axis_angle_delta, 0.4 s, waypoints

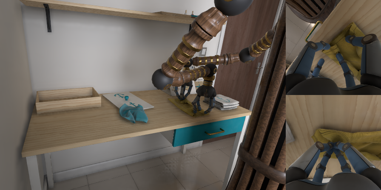R 659 -70 42, 0 0 -100, -70 71 0, 0, tips 0 -8 178, 8 2 179, -1 11 177, -13 3 178. L 426 -75 33, 0 -1 -100, 2 100 -1, 110, tips 0 65 179, 28 0 178, 0 -64 179, -27 0 179. Base. Camera -416 814 498, 85 -42 -32, -42 -90 7

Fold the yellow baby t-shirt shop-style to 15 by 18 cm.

right position: 0.0 -0.1 0.0; rotation: -0.60 0.20 -0.78 0.4; gripper: 0.4; thumb: 0.0 -1.0 -0.2; index: 1.0 -0.2 -0.3; middle: 0.1 0.8 -0.1; ring: -0.6 -0.3 -0.2
left position: 0.0 0.0 0.0; rotation: 0.62 -0.32 0.71 0.8; gripper: 11.0; thumb: 0.0 0.0 0.0; index: 0.2 0.0 0.1; middle: 0.0 0.0 0.0; ring: -0.1 0.0 0.1
base: 0.0 0.0 -0.1
